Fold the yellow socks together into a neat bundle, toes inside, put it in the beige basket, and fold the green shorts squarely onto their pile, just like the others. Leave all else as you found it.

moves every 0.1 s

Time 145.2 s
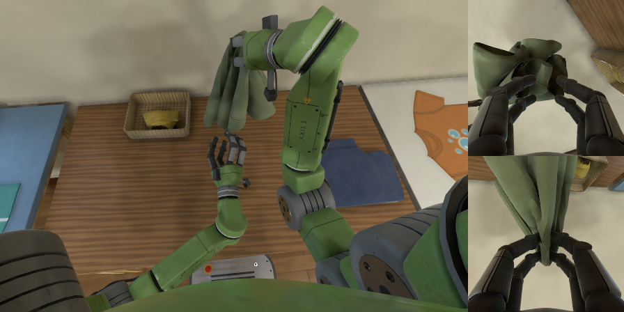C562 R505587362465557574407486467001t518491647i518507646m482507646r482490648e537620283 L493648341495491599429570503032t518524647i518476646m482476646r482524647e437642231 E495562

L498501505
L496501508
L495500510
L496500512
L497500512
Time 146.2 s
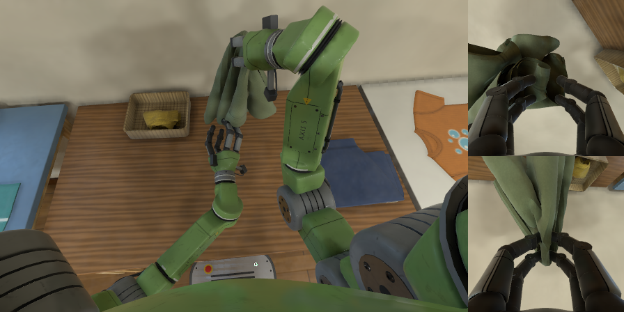C562 R505587362465557574407486467001t518491647i518507646m482507646r482490648e537620283 L491648352495490599429571503032t518524647i518476646m482476646r482524647e442643233 E495562

L500499500
hold
hold
hold
hold
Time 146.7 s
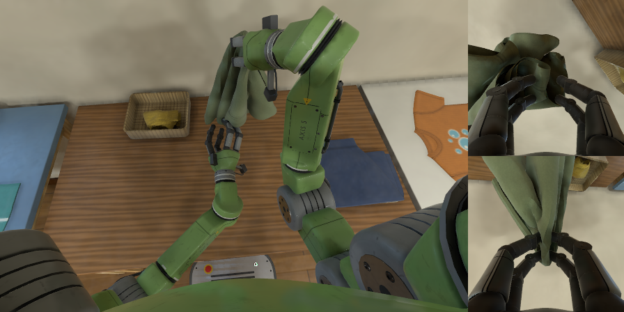C562 R505587362465557574407486467001t518491647i518507646m482507646r482490648e537620283 L491648352495491599429571503032t518524647i518476646m482476646r482524647e443643234 E495562

hold
hold
hold
hold
hold
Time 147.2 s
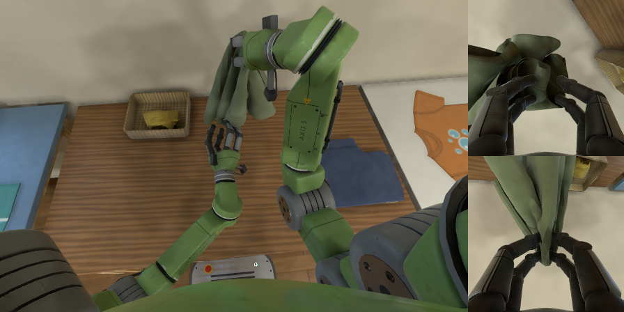C562 R505587362465557574407486467001t518491647i518507646m482507646r482490648e537620283 L491648352495491599429571503032t518524647i518476646m482476646r482524647e443643234 E495562

Lt500496500i500503500m500503500r500497500
Lt500494500i500505500m500504500r500495500
hold
Lt500494500i500505500m500504500r500495500
Lt500494500i500505500m500504500r500495500
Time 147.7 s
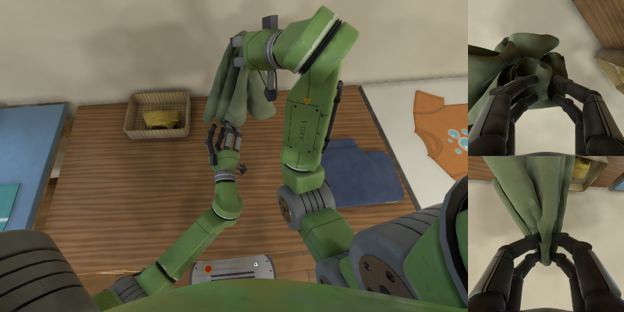C562 R505587362465557574407486467001t518491647i518507646m482507646r482490648e537620283 L491648352495491599429571503021t518518647i518481646m482480646r482519647e443643234 E495562

Lt500494500i500505500m500504500r500495500
Lt500494500i500505500m500504500r500495500
Lt500494500i500505500m500504500r500495500
Lt500494500i500505500m500504500r500495500
Lt500494499i500506500m500504500r500495500
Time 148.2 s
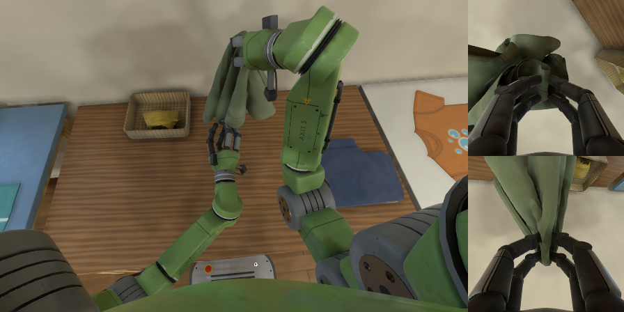C562 R505587362465557574407486467001t518491647i518507646m482507646r482490648e537620283 L491648352495491599429571503008t518510648i518486647m482486646r482512647e443643234 E495562

Lt500493499i500507499m500504500r500495500
Lt500492499i500508499m500504500r500495500
Li500506500m500504501r500495500
Lt500496500i500506500m500504501r500495500
Li500508499m500505500r500494500
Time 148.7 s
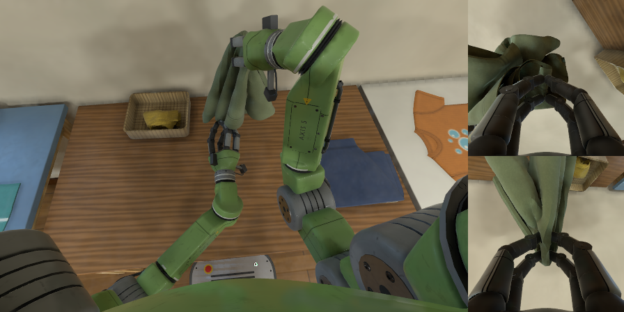C562 R505587362465557574407486467001t518491647i518507646m482507646r482490648e537620283 L491648352495491599429571503000t518504648i518491648m482490647r482506647e443643234 E495562

Li500509498m500507499r500494499
Lm500508499
Lt500496498m500509498
Lt500491496i500513495m500511495r500489495
Lt500481489i500528484m500526485r500473485
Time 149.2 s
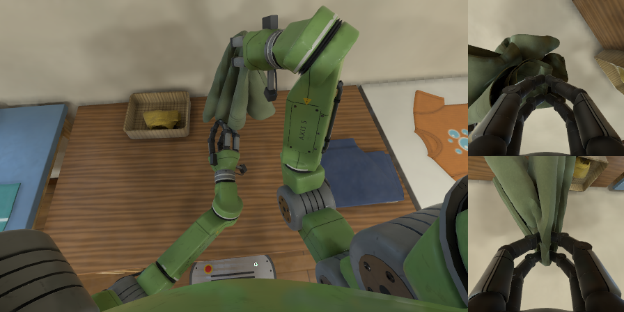C562 R505587362465557574407486467001t518491647i518507646m482507646r482490648e537620283 L491648352495491599429571503000t518504649i518493649m482492649r482506649e443643234 E495562

Lt500472481i500540472m500538473r500461472
Lt500469479i500543468m500539471r500460469
hold
hold
hold
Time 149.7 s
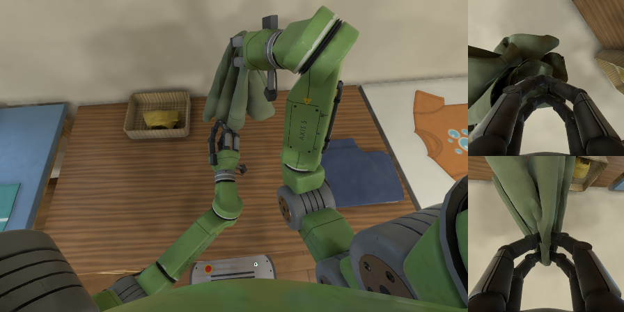C562 R505587362465557574407486467001t518491647i518507646m482507646r482490648e537620283 L491648352495491599429571503000t518502647i518493649m482494647r482503647e443643234 E495562

hold
hold
hold
hold
L500501493t500471481
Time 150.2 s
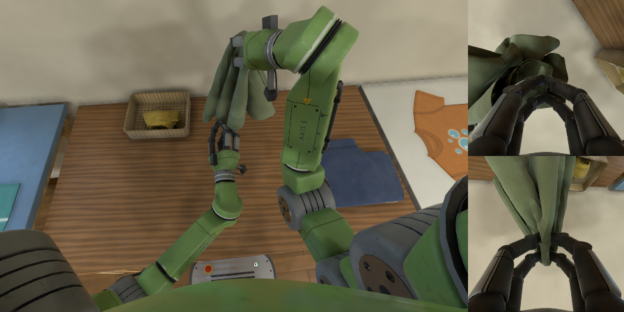C562 R505587362465557574407486467001t518491647i518507646m482507646r482490648e537620283 L491648352495491599429571503000t518502647i518493649m482494647r482503647e443643234 E495562

L500503486t500481487i500533477m500529480r500471479
L500505482t500506497i500504493m500502495r500499495
L500505482501501501500t500527499i500477498m500476499r500526499
L500504487505504505500t500525500i500471499m500471500r500531500
L499502494509507509500t500525501i500473502m500474502
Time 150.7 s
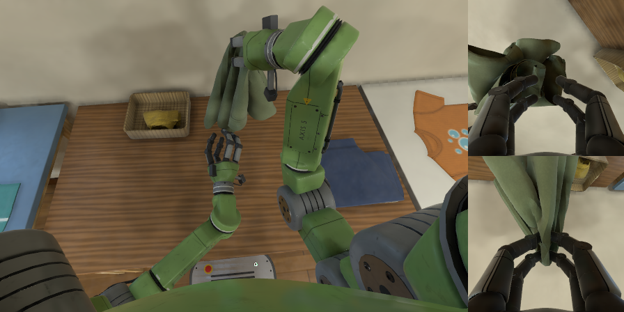C562 R505587362465557574407486467001t518491647i518507646m482507646r482490648e537620283 L491650345499486599426567509036t518526646i518474646m482474646r482526646e438642230 E495562

L500502498511508511500
R500499499 L501502498511509511500
L503502498511509511500i500498500
L503502498511509511500
L503501498511509511500
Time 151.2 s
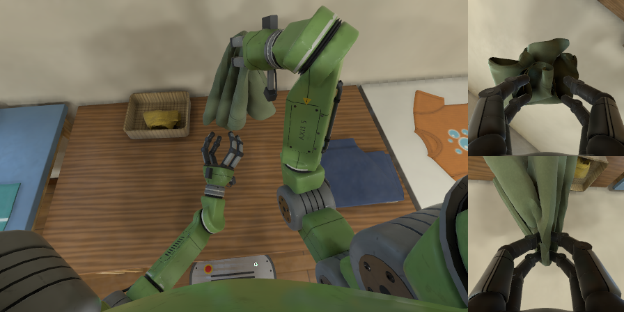C562 R505587362465557574407486467001t518491647i518507646m482507646r482490648e537620283 L492651344519469593418547533054t518535646i518465647m482465647r482535646e439643227 E495562

L503501499511508511500
L504500499509507509500
L504500499506506506500
L502499499503503504500
hold
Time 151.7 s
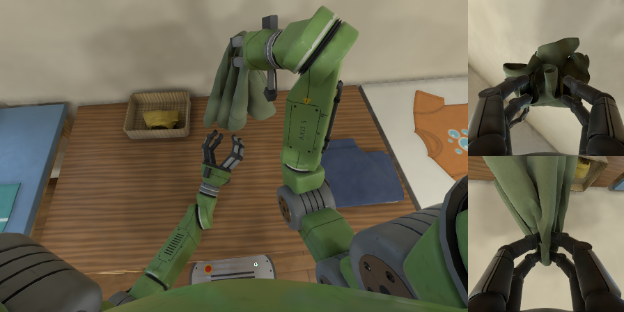C562 R505587362465557574407486467001t518491647i518507646m482507646r482490648e537620283 L494651344532462587417532545054t518535646i518465647m482465647r482535646e442644227 E495562

L500499498
hold
hold
hold
hold
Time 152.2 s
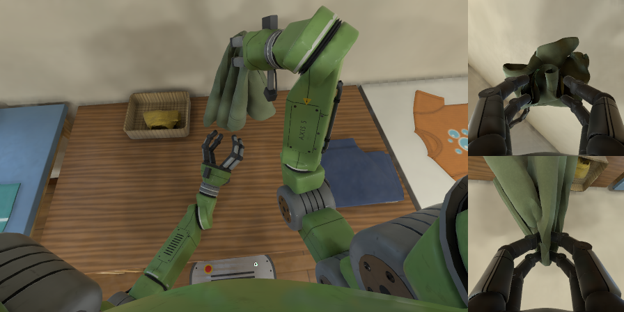C562 R505587362465557574407486467001t518491647i518507646m482507646r482490648e537620283 L494651344532462587417532545054t518535646i518465647m482465647r482535646e442644227 E495562

hold
hold
hold
hold
hold
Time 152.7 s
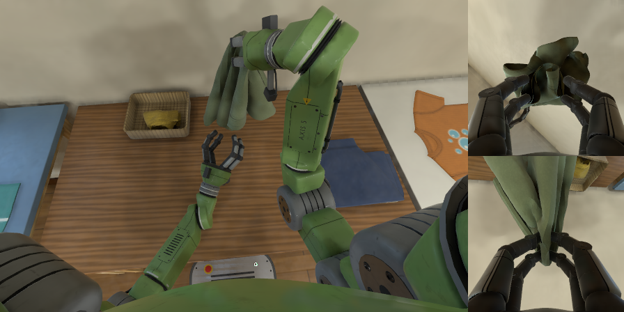C562 R505587362465557574407486467001t518491647i518507646m482507646r482490648e537620283 L494651344532462587417532545054t518535646i518465647m482465647r482535646e442644227 E495562

hold
hold
hold
hold
hold
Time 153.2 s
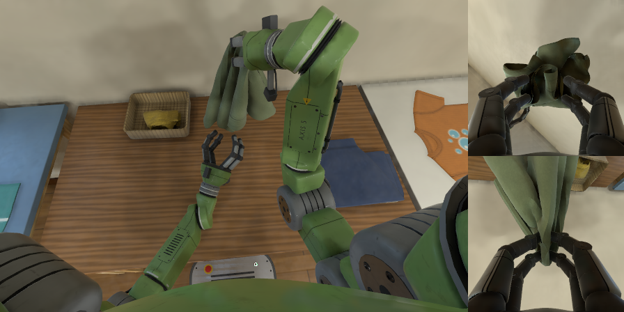C562 R505587362465557574407486467001t518491647i518507646m482507646r482490648e537620283 L494651344532462587417532545054t518535646i518465647m482465647r482535646e442644227 E495562

L500499502
L500498505
L500497508
L500496509
L501495510
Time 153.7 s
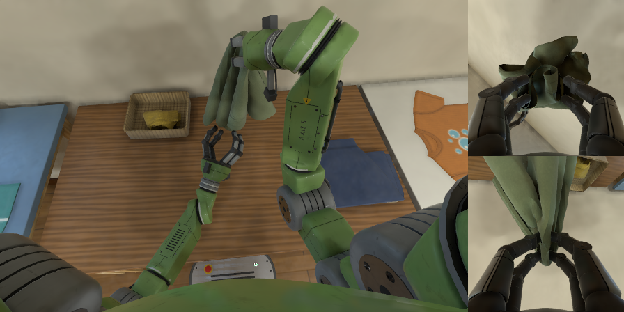C562 R505587362465557574407486467001t518491647i518507646m482507646r482490648e537620283 L494650348532461587417532545054t518535646i518465647m482465647r482535646e444645229 E495562

L502495510
L503494510
L504494509
L504494507
L503495505
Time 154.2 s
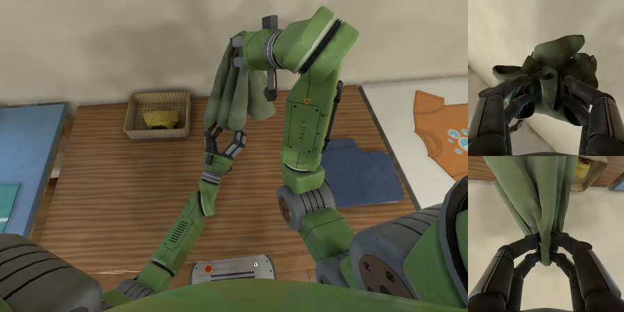C562 R505587362465557574407486467001t518491647i518507646m482507646r482490648e537620283 L496647353532461587417532545054t518535646i518465647m482465647r482535646e446645233 E495562

hold
hold
hold
hold
hold
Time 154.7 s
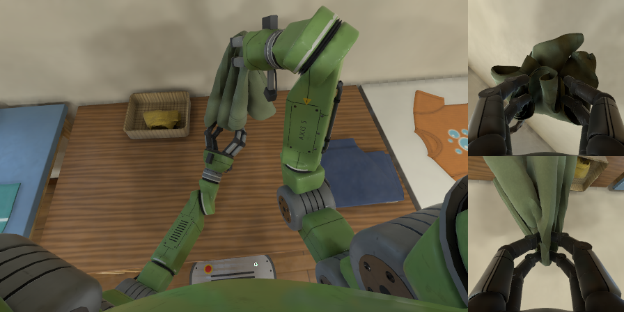C562 R505587362465557574407486467001t518491647i518507646m482507646r482490648e537620283 L496647354532461587417532545054t518535646i518465647m482465647r482535646e446645233 E495562

hold
hold
hold
hold
hold
hold
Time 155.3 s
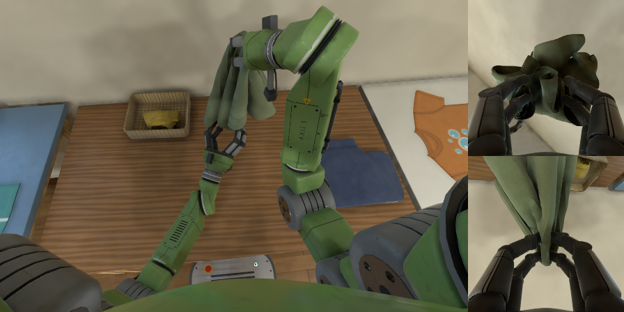C562 R505587362465557574407486467001t518491647i518507646m482507646r482490648e537620283 L496647354532462587417532545054t518535646i518465647m482465647r482535646e446645233 E495562

L500499501
L500498504
L501496507
L501496508
L501498507
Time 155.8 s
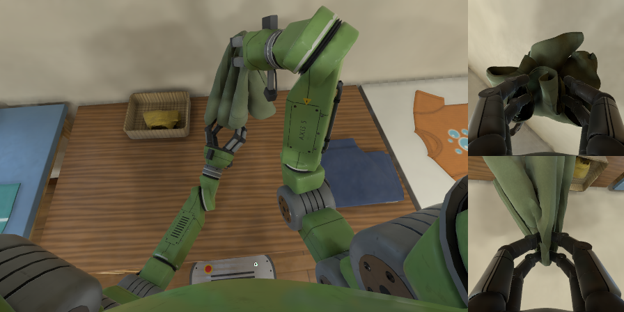C562 R505587362465557574407486467001t518491647i518507646m482507646r482490648e537620283 L496646357532461587417532545054t518535646i518465647m482465647r482535646e447645235 E495562

L500497505
L500497502
L500497500
hold
hold
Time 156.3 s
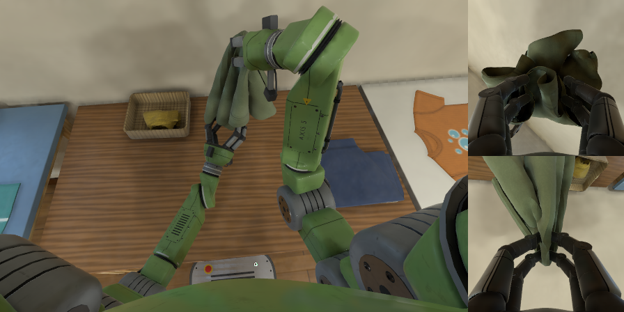C562 R505587362465557574407486467001t518491647i518507646m482507646r482490648e537620283 L496645358532461587417532545054t518535646i518465647m482465647r482535646e447645237 E495562

hold
hold
hold
hold
hold
hold
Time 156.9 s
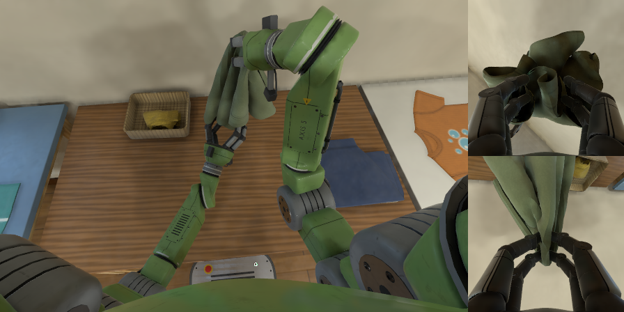C562 R505587362465557574407486467001t518491647i518507646m482507646r482490648e537620283 L496646358532462587417532545054t518535646i518465647m482465647r482535646e447645236 E495562

Lt500497500i500503500m500504500r500497500
Lt500495500i500505500m500505500r500495500
Li500505500m500505500
Lt500495500i500505500m500505500r500495500
Lt500495500i500505500m500505500r500495500
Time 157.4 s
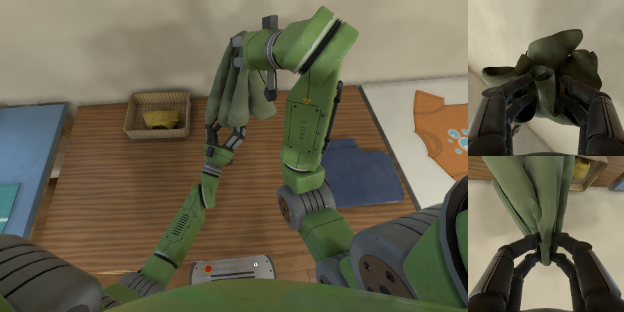C562 R505587362465557574407486467001t518491647i518507646m482507646r482490648e537620283 L496646358532462587417532545044t518530646i518470647m482470647r482530647e447645236 E495562

Lt500495500i500505500m500505500r500495500
Lt500495500i500505500m500505500r500495500
Lt500495500i500505500m500505500r500495500
Lt500495500i500505500m500505500r500495500
Lt500495500i500505500m500505500r500495500
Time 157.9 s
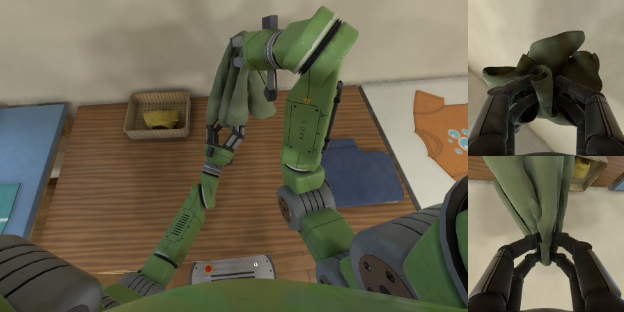C562 R505587362465557574407486467001t518491647i518507646m482507646r482490648e537620283 L496645358532462587417532545027t518521646i518478647m482478647r482522646e447645236 E495562

Lt500495500i500505500m500505500r500495500
Lt500495500i500505500m500505500r500495500
Lt500495500i500505500m500506500r500495500
Lt500495500i500505500m500506500r500495500
Lt500495500i500505500m500506500r500495500
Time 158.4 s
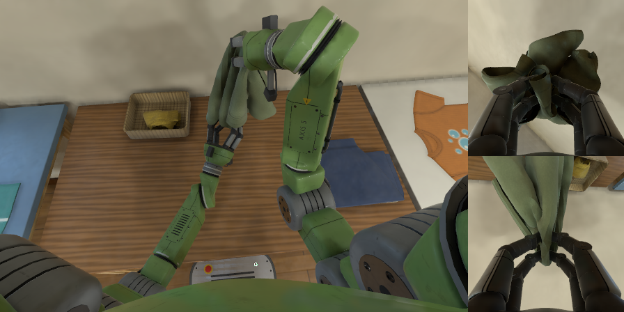C562 R505587362465557574407486467001t518491647i518507646m482507646r482490648e537620283 L496645358532462587417532545013t518513646i518485647m482486647r482516647e447645236 E495562

Lt500495500i500505500m500506500r500495500
Lt500495500i500505500m500506500r500495500
Lt500495500i500505500m500506499r500495500
L500499499t500495500i500506500m500507499r500494500
Lt500495500i500506500m500507499r500494500
Lt500494499i500507499m500507499r500493499
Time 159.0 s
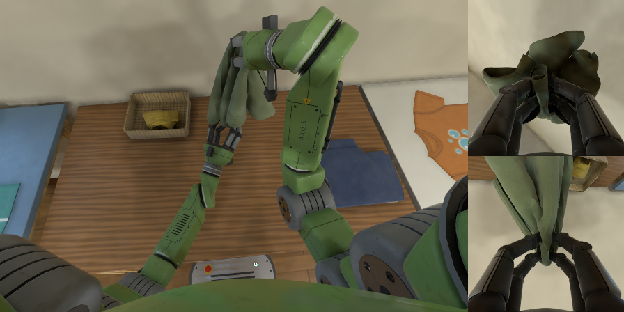C562 R505587362465557574407486467001t518491647i518507646m482507646r482490648e537620283 L496645358532462587417532545002t518508648i518490648m482491648r482511648e447645236 E495562

L500499500t500493499i500508499m500509499r500491499
Lt500491496i500513494m500513494r500487494e501489503
Lt500480489i500529484m500529483r500472484
Lt500470482i500541472m500542471r500459472
Lt500468480i500544469m500544468r500457470
L501499499i500543469
hold
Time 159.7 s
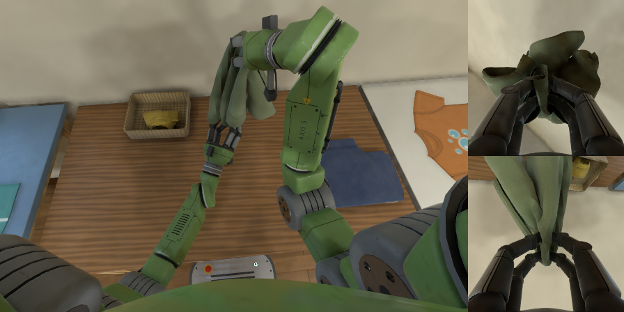C562 R505587362465557574407486467001t518491647i518507646m482507646r482490648e537620283 L496645359532462587417532545000t518507648i518491648m482492648r482510648e448645237 E495562

hold
hold
L500499500
Le501489503
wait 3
Le500497500
Le500495501
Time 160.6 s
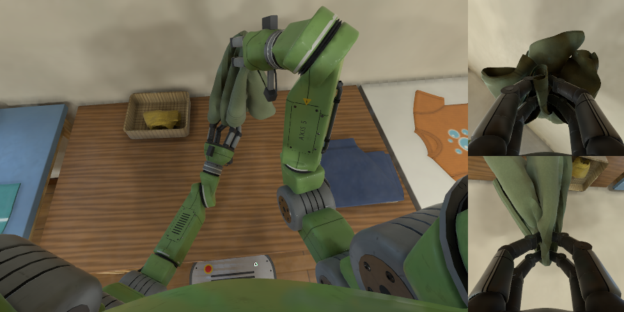C562 R505587362465557574407486467001t518491647i518507646m482507646r482490648e537621283 L496646359532462587417532545000t518507648i518491648m482492648r482510648e448645237 E495562

Le500496501
Le500499500
Le499499499
Le500499500
Le500499500
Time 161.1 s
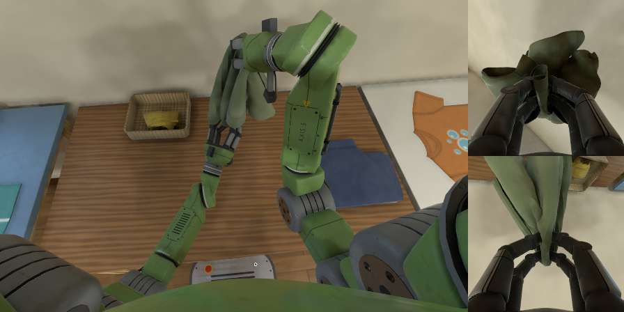C562 R505588362465557574407486467001t518491647i518507646m482507646r482490648e537621283 L496646359532462587417532545000t518507648i518491648m482492648r482509648e448645237 E495562

Le499500499
Le499499499
Le499500500
Le500499500
Le500499500
Le500493501
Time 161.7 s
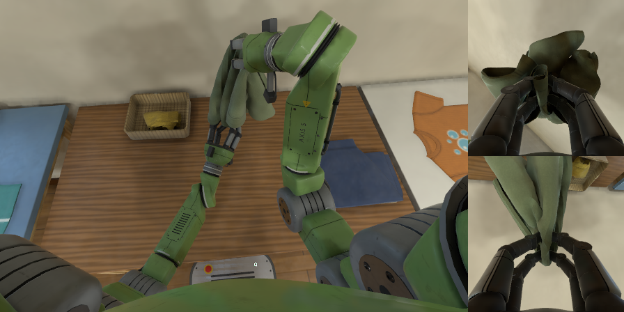C562 R505588362465557574407486467001t518491647i518507646m482507646r482490648e537621283 L496647359532462587417532545000t518507648i518491648m482492648r482509648e448645237 E495562

L500499498499499499500
R502499498 L499498497497499498500
R503500498 L498497497496498497500
R504500498 L496497497495497495500
R504500499 L495497496494497494500
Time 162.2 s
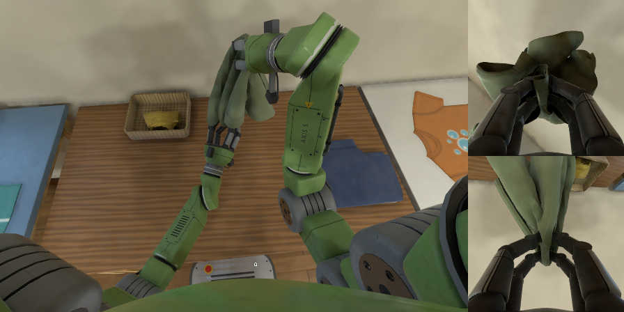C562 R507589362465557574407486467001t518491647i518507646m482507646r482490648e538622282 L495646358527466590417540539000t518507648i518491648m482492648r482509648e447644235 E495562

R505500499 L495496496493496493500
R506501499 L494495495492495492500
R506502498 L494494495491495491500
R507502498 L493494495490495490500
R508502498 L493493494489494488500
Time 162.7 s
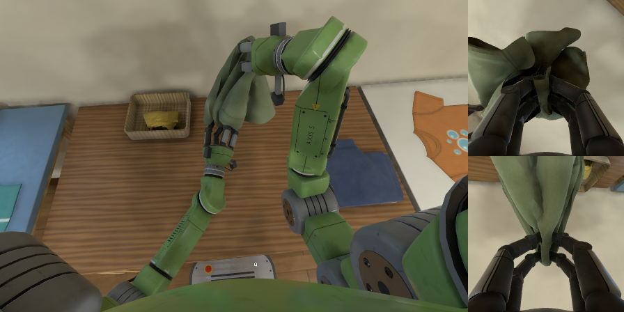C562 R510590362465557574407486467001t518491647i518507646m482507646r482490648e540623282 L491644356514478597422558524000t518507648i518492648m482492648r482510648e444643231 E495562

R507502498 L493492494488494487500
R507503499 L493492495487494487500m500543469
R507503499 L493492495488495488500
R506504499 L494492495490496488500
R506504498500499499500 L493491496492498488500
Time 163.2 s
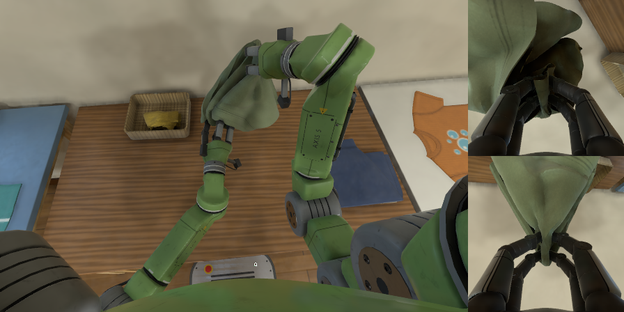C562 R513593362465557574407486467001t518491647i518508646m482507646r482490648e542625280 L487640354503497600436577504000t518507648i518492648m482492648r482510648e441638229 E495562

R506504498 L493490496494501489500
R505504498500498498500 L492489495496502489500
R505505498500498498500 L492488495496502489500
R506505497500498498500 L492487496496502489500
R506506497 L492487496496502489500
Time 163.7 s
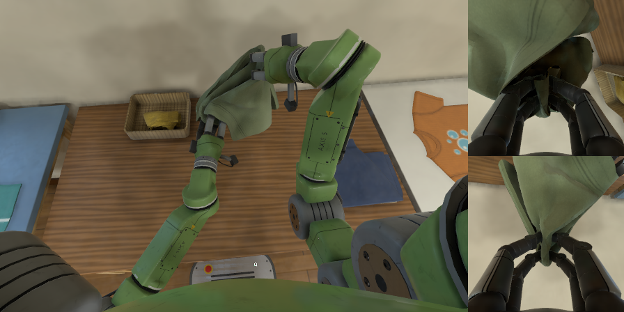C562 R516596361464559573408489464001t518491647i518508646m482507646r482490648e543626279 L484634352507504600453588499000t518507648i518492648m482492648r482510648e439634225 E495562

R506506497500498499500 L493486496496502489500
R505506498500498498500 L493486496496502489500
R505506498501498498500 L493485497497502489500
R505506497501498498500 L493484497497501488500
R504506496 L494484496496501488500
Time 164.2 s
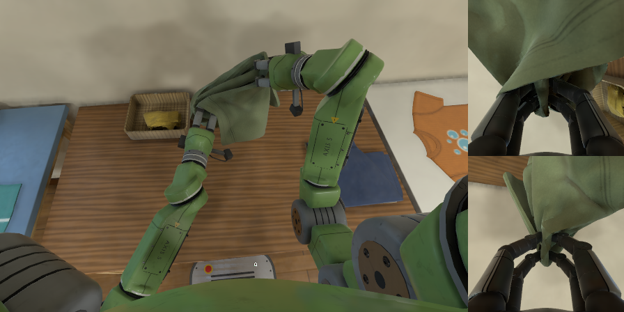C562 R519600361463559572409492460001t518491647i518508646m482507646r482490648e545628276 L480627351512509599472596494000t517507648i518492648m482492648r482509648e439629220 E495562

R504506497500499498500 L494484496496502489500
R504507497500498498500 L494484497496502489500
R503507497500498498500 L495484497496502489500
R503507497500498498500 L497485497496502489500e504492496
R503507497500498498500 L497485497496502489500e504498497
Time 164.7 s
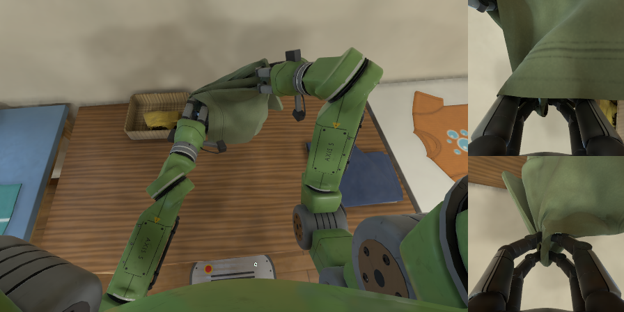C562 R520604360463561570410494457001t518491647i518508646m482507646r482490648e546630274 L478619350519514597491599488000t517507648i518492648m482492648r482509648e440622218 E495562

R502507497500498498500 L497485497496502488500e505501499
R501506497500498498500e500502497 L497485497495502488500e506503500
R501506497501498498500e501501491 L498485498494502487500e507502503
R502507497501498498500e501501490 L499485498493503486500e507502505
R502508497501498497500e501503493 L499484497492503485500
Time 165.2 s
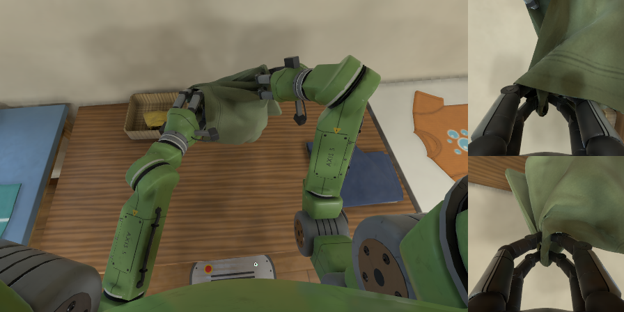C562 R520608359462561569411497454001t518491647i518508646m482507646r482490648e546631270 L478611349527519594514596477000t517507648i518492648m482493648r482510648e443622218 E495562

R501508497501498497500 L499484497492503485500
R501507497501498497500 L499484498492503485500
R501507496501498497500 L498485498492502485500
R500508496501498497500 L498485498492502485500i500542470
R500508496500497498500 L499484497492503485500
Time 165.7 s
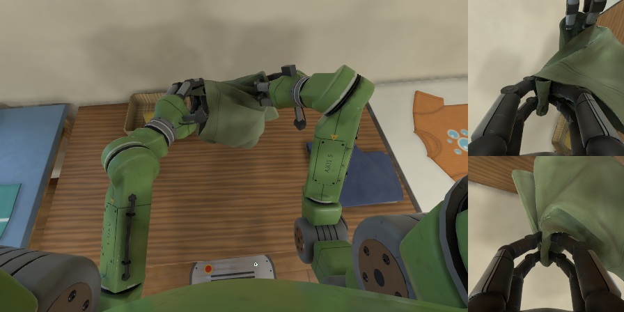C562 R520611358462562569413502451001t518491647i518508646m482507646r482490648e546633267 L478605349537523590535586463000t517507648i518492648m482493648r482510648e447620222 E495562

R501508497501497498500 L499484497492503485500
R501508497501498497500 L500484498492503485500
R500508496501498497500 L500484498492503485500
R500509496501498497500 L500483498493502486500
R499508496501497497500 L500485498492502486500
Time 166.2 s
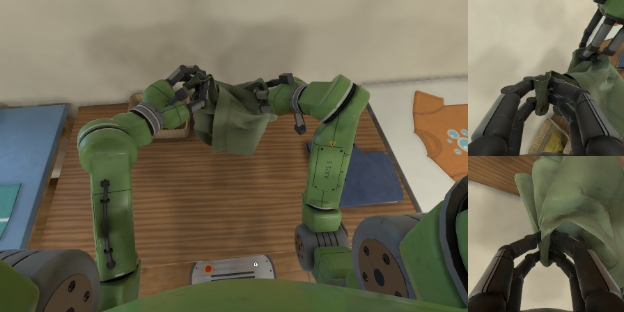C562 R520616357462563568416506447001t518491647i518508646m482507646r482490648e547634263 L479596348550524583555565448000t517507648i518492648m482493648r482510648e449616227 E495562

R498508496 L502485498492503485500
R498508497501498498500 L502485499492503485500
R498508496501497498500 L502485499493503486500
R498507496501497498500 L503486498494503487500
R499506497500498498500 L503487498494502488500
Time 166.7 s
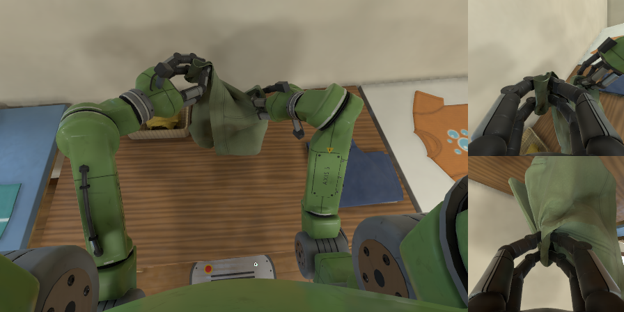C562 R519621355461563567418510443001t518491647i518508646m482507646r482490648e547636260 L481589347560521577566542437000t516507648i518492648m482493648r482510648e450613232 E495562

R499505497500499498500 L503488498494502489500
R499504497501499498500 L502489498495502491500
R499504497 L502491499496502492500
R499504497501499499500 L502492498497502493500
R499503497 L501493498498501495500
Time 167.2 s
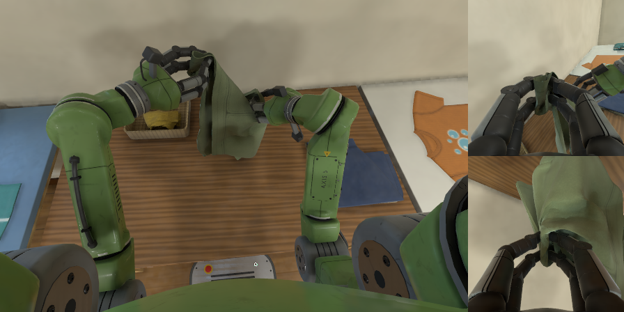C562 R518623355461564567420512442001t518491647i518508646m482507646r482490648e547637258 L483584347566518573569526432000t516507648i518492648m482493648r482510648e450611235 E495562

R499502498500499499500 L501493498498500496500t502468480
L501495499499500497500
hold
hold
hold
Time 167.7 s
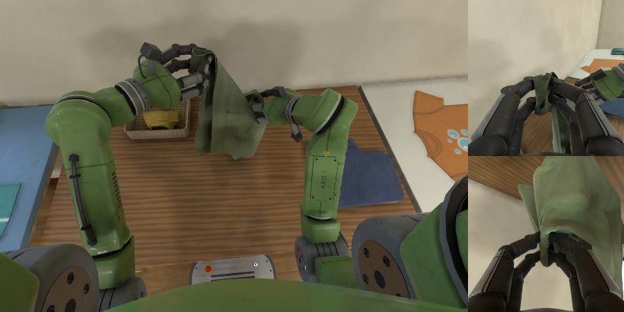C562 R518623354461564566420512441001t518491647i518508646m482507646r482490648e547637258 L483583347567517573569522431000t516507648i518492648m482493648r482510648e450611236 E495562

R501501498
hold
hold
hold
hold
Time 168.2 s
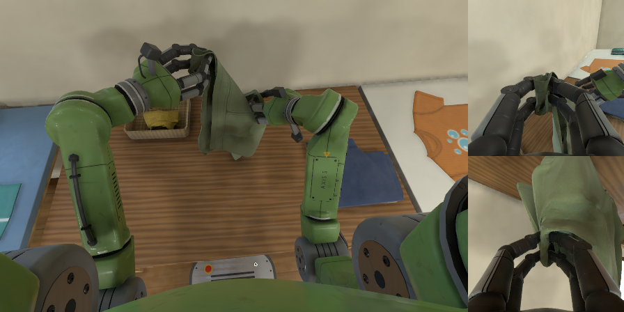C562 R518624354461564566420512441001t518491647i518508646m482507646r482490648e547637258 L483583347567517573569522431000t516507648i518492648m482493648r482510648e450611236 E495562

hold
hold
hold
hold
hold
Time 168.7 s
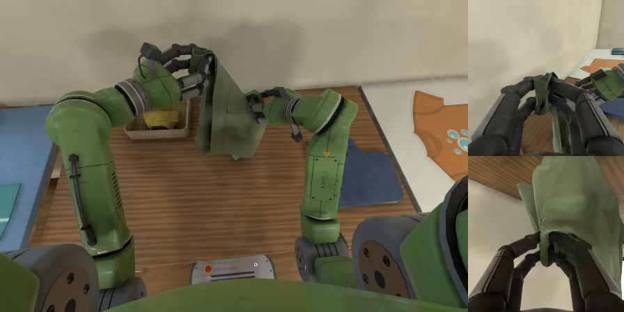C562 R518624354461564566420512441001t518491647i518508646m482507646r482490648e547637258 L483583347567517573569522431000t516507648i518492648m482493648r482510648e450611236 E495562

hold
hold
hold
hold
hold
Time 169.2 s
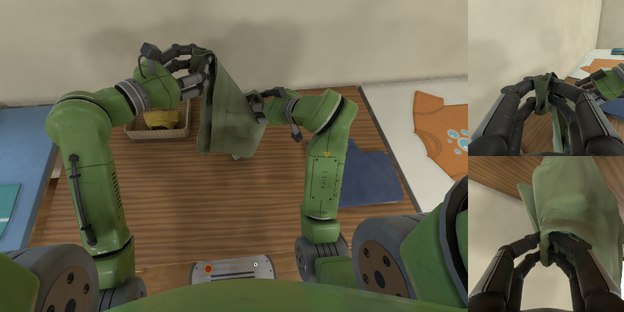C562 R518624354461564566420512441001t518491647i518508646m482507646r482490648e547637258 L483583347567517573569522431000t516507648i518492648m482493648r482510648e450611236 E495562

hold
hold
hold
hold
hold
